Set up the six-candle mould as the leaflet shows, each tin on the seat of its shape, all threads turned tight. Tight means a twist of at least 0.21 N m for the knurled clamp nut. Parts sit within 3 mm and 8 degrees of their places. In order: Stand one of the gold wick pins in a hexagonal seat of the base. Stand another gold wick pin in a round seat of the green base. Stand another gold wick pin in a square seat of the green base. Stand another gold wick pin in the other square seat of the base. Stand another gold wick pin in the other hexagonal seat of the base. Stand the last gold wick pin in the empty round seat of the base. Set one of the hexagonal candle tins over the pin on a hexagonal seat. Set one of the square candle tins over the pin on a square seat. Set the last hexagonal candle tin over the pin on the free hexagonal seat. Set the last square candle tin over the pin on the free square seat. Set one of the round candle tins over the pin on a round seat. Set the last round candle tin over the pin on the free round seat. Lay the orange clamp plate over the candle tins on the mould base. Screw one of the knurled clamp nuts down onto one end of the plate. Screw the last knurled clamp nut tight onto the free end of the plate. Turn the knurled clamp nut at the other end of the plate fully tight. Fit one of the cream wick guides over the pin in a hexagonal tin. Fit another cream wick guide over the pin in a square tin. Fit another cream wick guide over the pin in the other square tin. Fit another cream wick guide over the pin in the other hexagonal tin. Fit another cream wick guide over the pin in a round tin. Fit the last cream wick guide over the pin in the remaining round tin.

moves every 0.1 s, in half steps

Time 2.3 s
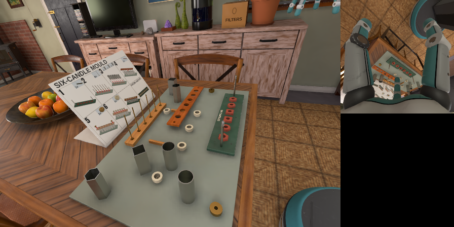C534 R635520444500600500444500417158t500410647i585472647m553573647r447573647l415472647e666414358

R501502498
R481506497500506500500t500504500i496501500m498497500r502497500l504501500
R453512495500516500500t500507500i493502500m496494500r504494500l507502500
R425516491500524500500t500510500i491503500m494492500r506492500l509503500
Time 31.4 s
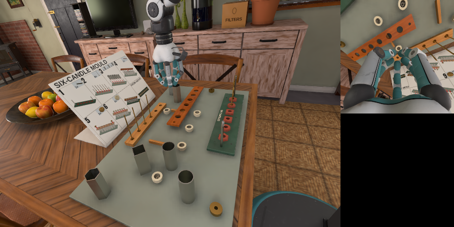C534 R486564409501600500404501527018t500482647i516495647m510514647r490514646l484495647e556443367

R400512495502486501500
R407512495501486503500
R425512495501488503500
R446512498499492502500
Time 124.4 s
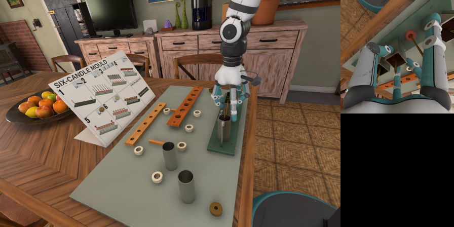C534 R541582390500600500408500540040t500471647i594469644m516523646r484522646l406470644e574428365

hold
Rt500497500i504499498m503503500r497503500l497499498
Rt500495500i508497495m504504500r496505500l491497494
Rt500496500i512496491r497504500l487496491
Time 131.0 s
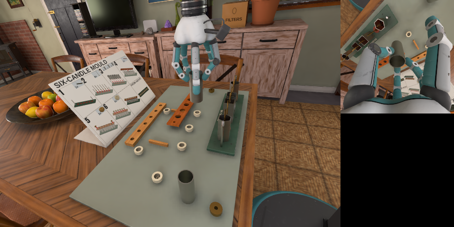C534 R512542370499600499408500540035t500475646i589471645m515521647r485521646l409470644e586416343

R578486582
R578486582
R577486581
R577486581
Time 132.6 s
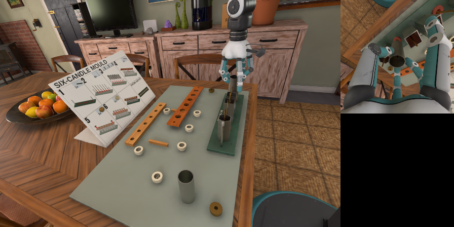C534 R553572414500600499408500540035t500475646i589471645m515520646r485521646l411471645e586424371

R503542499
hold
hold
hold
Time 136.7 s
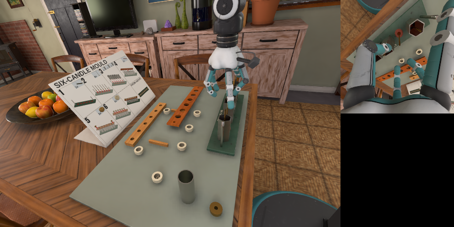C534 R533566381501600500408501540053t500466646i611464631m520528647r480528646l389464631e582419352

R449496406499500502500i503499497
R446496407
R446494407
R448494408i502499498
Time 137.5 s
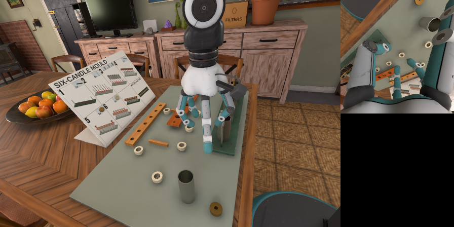C534 R510563340501600500408500540053t500466646i613463629m520528647r480528646l388464630e573421335

R446496407
R449502410
R456526423
R465548440
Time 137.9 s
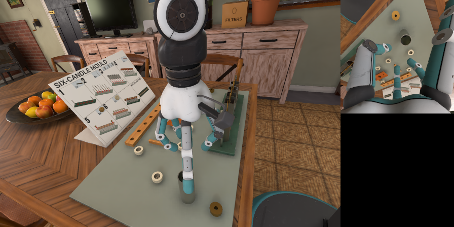C534 R499564320500600500408500540053t500466646i613463629m520528647r480528646l388464630e565426327

R479560463
R493558484499500502500
R500536496
R503512499
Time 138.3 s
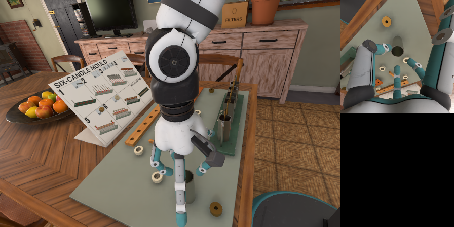C534 R496575315500600500408500540053t500466646i613463629m520528647r480528646l388464630e557432324

hold
hold
hold
R502522501
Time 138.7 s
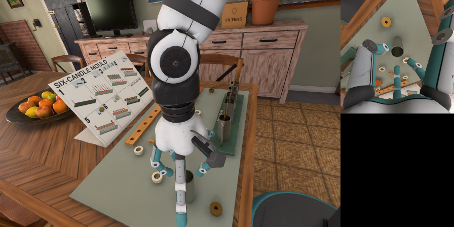C534 R496575315500600500408500540053t500466646i613463629m520528647r480528646l388464630e557432324

R503544499t500501500m499498500r501499500l499500499
R503552499t500500501m499499500r500499500
R504544500t500503499i499501501m498497499r502497499l500500499
R504526500t500501500i500501500m499499500r501499500l498499498
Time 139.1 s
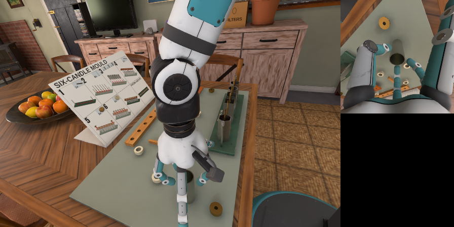C534 R496585315500600500408500540051t500466647i613463629m519527647r480527646l389464631e551438323

R504510500l498499498
Rt500503499i499500501m498498499r501498499l498499498
Rt500501500i500499499m499499500r500499500l498500498
Rt500504500m498497500r502497500
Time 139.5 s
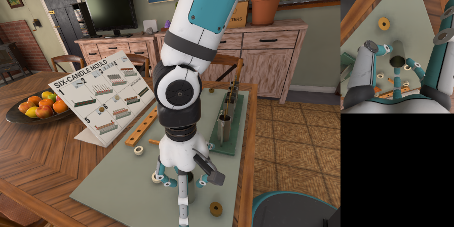C534 R496586315500600500408500540047t500468646i612464630m518525646r481526646l389464631e551438323

Rt500506501m498497501r504495501
Rt500504500i501500499m498496500r502497500
Rt500504500m497496500r503496500
Rt500501500m499499500r501499500
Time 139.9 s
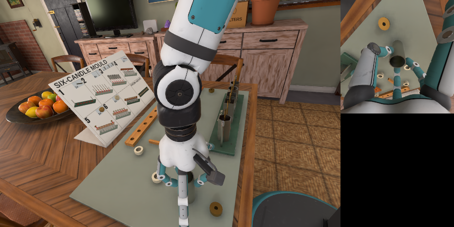C534 R496586315500600500408500540038t500474647i613463629m516522647r484522647l390465632e551438323

Rt500504498i500500501m498497498r502497498l498499498
Rt500506497i497501503m497496497r503496497l502500502
Ri494502505r503496498l505501504
Rt500506498i494502505m496495498l507502505
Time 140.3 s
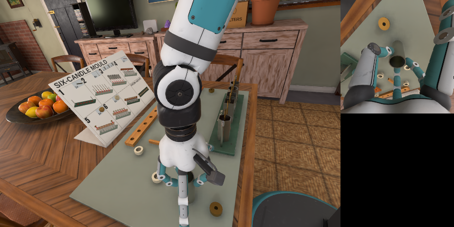C534 R496586315500600500408500540036t500475646i609465632m516521646r484521646l394466636e551438323

Ri494502505r503496499l506502504
Ri494502505r504496498l503501502
Ri494502505
R502494501i494502504r504495498l498499499
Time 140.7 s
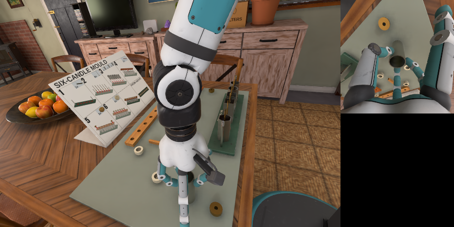C534 R496586315500600500408500540036t500475646i602467638m515521646r484521646l403468642e551438323

R502466501i494502504
R502432501t500507497i493502504
R503406499i493502504l499500499
R504394502i493502504m496495497r504495497
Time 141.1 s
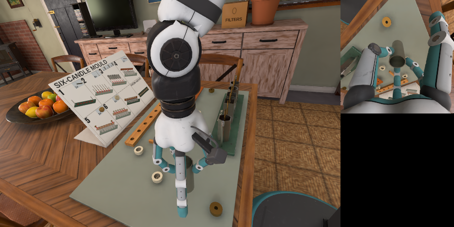C534 R496573315500600500408500540035t500475646i595469642m515521646r484521646l401467640e559431324

R506392506t500508497i494502503m495494497r505494497l501501501
R511396513l503501502
R525410534
R541428559t500508496l501500500
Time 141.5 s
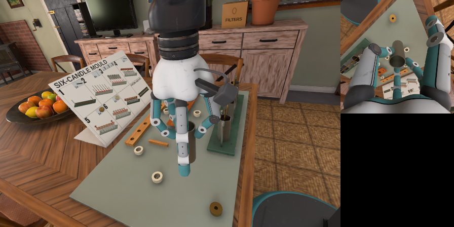C534 R500549320500600500408500540035t500475646i590471645m515521646r485521646l403469642e574420327

R554452580l501500500
R561470588
R562480591l503501502
R562482591l504501502
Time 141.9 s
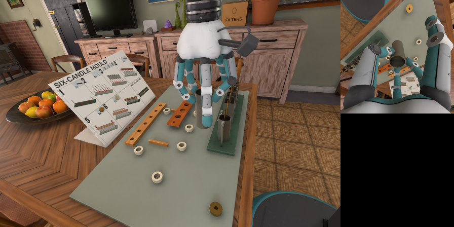C534 R512542339500600499408500540035t500475646i590471645m515521646r485521646l405469643e588414333

R562482591
R562482591
R562482591l502501501
R562484591
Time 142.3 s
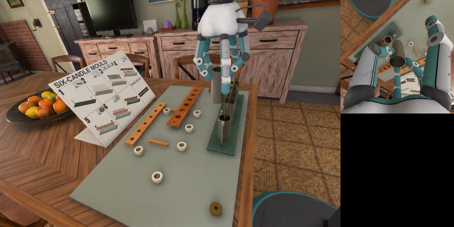C534 R525537359499600499408500540035t500475646i590471645m515521646r485521646l408470644e600411336

R563492594
R560506590
R547542569
R530576546
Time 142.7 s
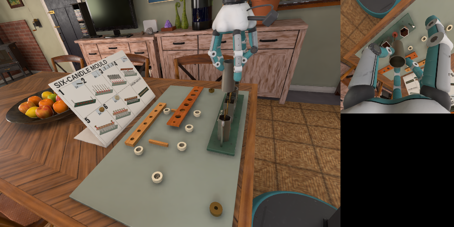C534 R536542375500600499408500540035t500475646i590471645m515521646r485521646l409470645e603411339

R514598524
R505606507
R502608501
R501604498
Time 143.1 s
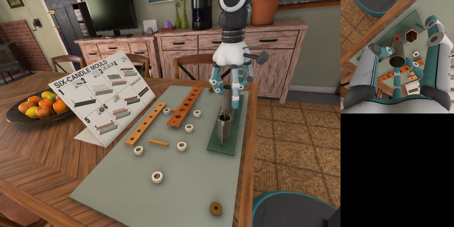C534 R537564377500600499408501540035t500475646i590471645m515521646r485521646l409470645e587416348

R503590499
R503574499
R502542501
R502514501
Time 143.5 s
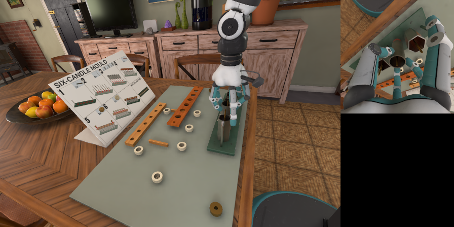C534 R537577377500600500408500540035t500475646i590471645m515521646r485521646l409470645e575423355

hold
hold
hold
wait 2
R504508500
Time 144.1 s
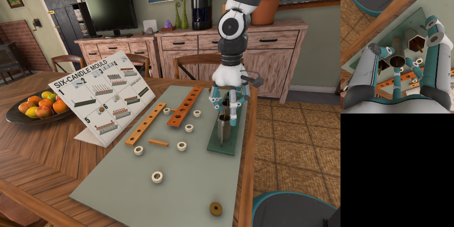C534 R537577377500600500408500540035t500475646i590471645m515521646r485521646l409470645e575423355

R505516498
R504520500
R502520501
R502518501
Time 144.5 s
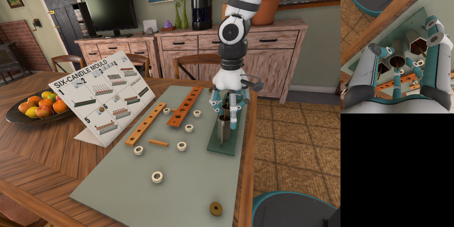C534 R537580377500600500408500540035t500475646i590471645m515521646r485521646l409470645e572426357

R503516499
R503510499
hold
hold
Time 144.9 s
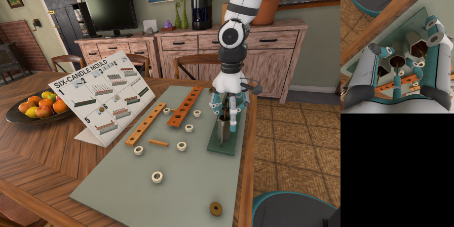C534 R537583377500600500408500540035t500475646i590471645m516521646r485521646l410471645e570427358

Rt500505498m497495498r504495497l501500500
R502500501t500502499m499498499r501498499
Rt500499500m500501500r500501500l499500500
Rm500501500l499500500
Rm500501500r499501500
Rt500499500m501501500r499501500
Rt500497500m502503500r498503500
Rt500494500i508498496m503504500r497504500l493498496
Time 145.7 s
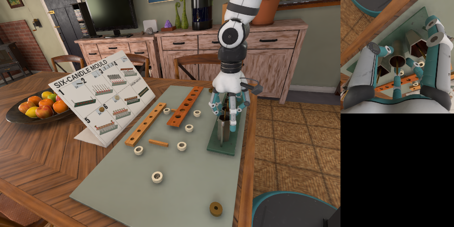C534 R537582377500600500408500540042t500472646i590471645m517524647r483524647l409470645e571427358

Ri513496492l488496492
Ri513496492l487496492
R504496502i513496491l488496491
R504468500t500496500i510497493m502504500r498503500l490497492
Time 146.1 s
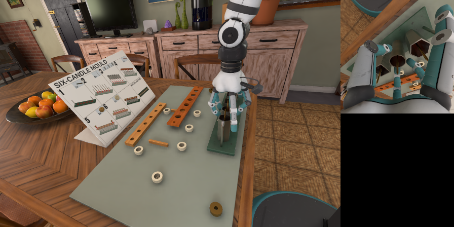C534 R537581377500600500408500540049t500467646i605466635m519526647r481527647l394466635e571426358

R501436503t500492500i508497493m504506500r496506500l493497493
R492416518t500490500i505498495m506508500r494508500l495498495
R481420540t500492500m505507500r495507500
R463460567497500501500i502499498l498500499
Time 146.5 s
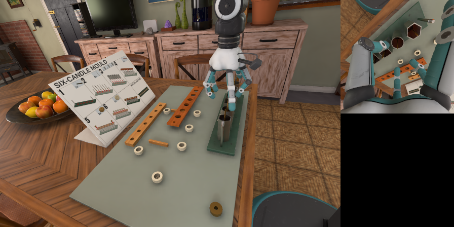C534 R534565383499600500408500540069t500457646i612464630m525534647r475534647l388463629e582419352

R452506588
R446532594497500501500
R447538592
R449538593499500502500
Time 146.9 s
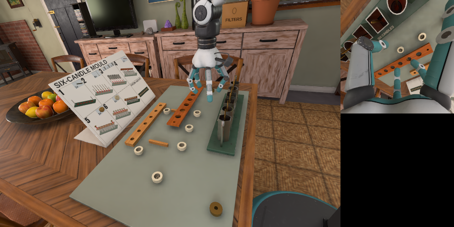C534 R522571403499600497408500540072t500456646i612463629m526536647r474536647l387464629e573427364

R452538592499500502500
R450538591499500502500
R448538590
R453544586501500503500
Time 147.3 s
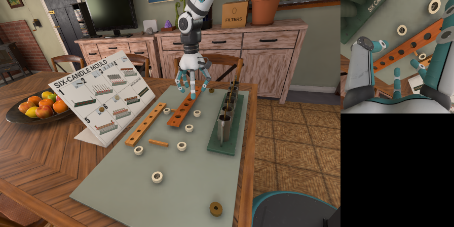C534 R510579423499600496408501540072t500456646i612463629m526536647r474536647l387464629e565442377

R460554574498500504500
R473560549
R488558526
R496536507
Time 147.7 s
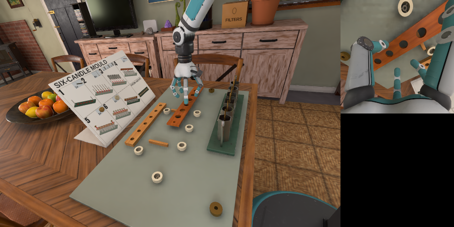C534 R505591432498600494408501540072t500456646i612463629m526536647r474536647l387464629e559456385

R500514500
hold
hold
R503500499
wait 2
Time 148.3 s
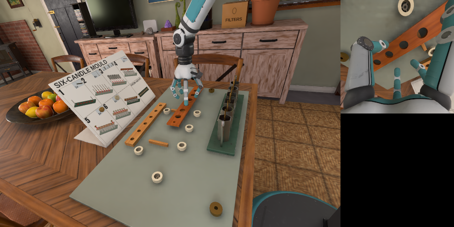C534 R505591432498600495408500540072t500456646i612463629m526536647r474536647l387464629e559457386

R498500487503500506500
R496498475506500510500
R493496471505500512500
R494498474503500511500
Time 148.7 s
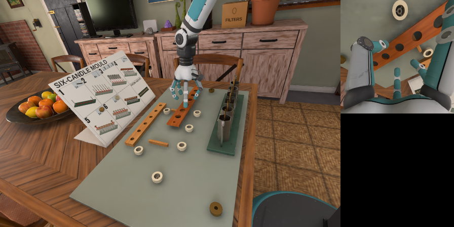C534 R504591428493600498408494540072t500456646i612463629m526536647r474536647l387464629e559453383

hold
R500500496
hold
hold
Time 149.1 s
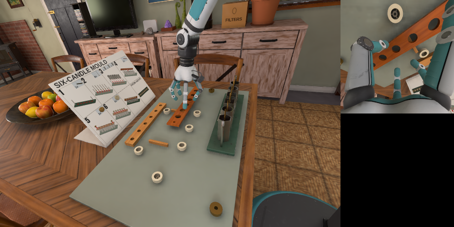C534 R503591426489599499409491539072t500456646i612463629m526536647r474536647l387464629e559452382

hold
R507520504
R510536508
R508540507
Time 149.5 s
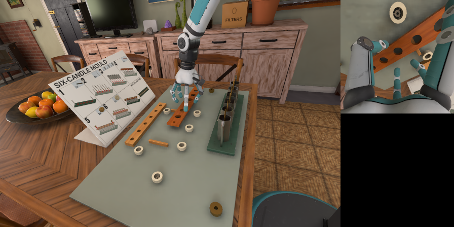C534 R504594427489599499409491539072t500456646i612463629m526536647r474536647l387464629e559455384

R503534504
R502532501
R500528500
R500518500
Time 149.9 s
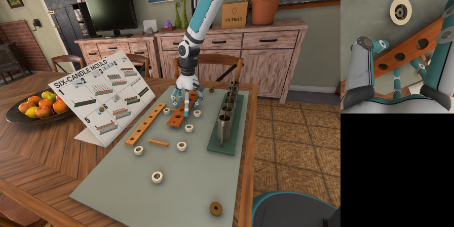C534 R504602427489599498409491540072t500456646i612463629m526536647r474536647l387464629e557460386

hold
hold
Rt500501501m499498500r501499500
Rt500504501m497495500r503496500
Rt500508500m495493500r505493500
